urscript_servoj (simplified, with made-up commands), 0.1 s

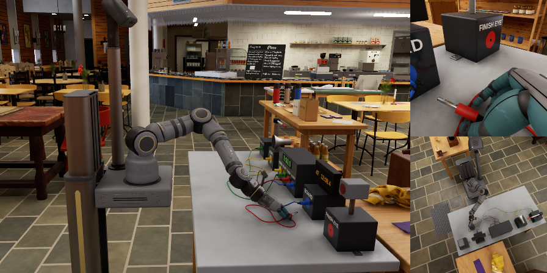R joints -28 72 -58 104 -24 -31 138, 595 -190 13, 66 22 -72, 31 -95 0, 15, tips 13 20 104, 13 60 105, 5 36 63. Torso joints 525. Base. Camera 208 -1354 588, 7 97 -23, 100 -7 2
servoj([-0.4888, 1.2576, -1.0083, 1.8162, -0.4272, -0.5378, 2.4055])
rq_move(207)
set_thumb([0.013, 0.020, 0.104])
set_index([0.013, 0.060, 0.105])
set_middle([0.005, 0.036, 0.063])
set_torso([0.525])
set_base([0.000, 0.000, 0.0000])

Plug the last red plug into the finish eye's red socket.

servoj([-0.4888, 1.2627, -1.0067, 1.8146, -0.4206, -0.5378, 2.4037])
rq_move(209)
set_thumb([0.013, 0.021, 0.104])
set_index([0.013, 0.059, 0.105])
set_base([0.000, 0.000, 0.0001])
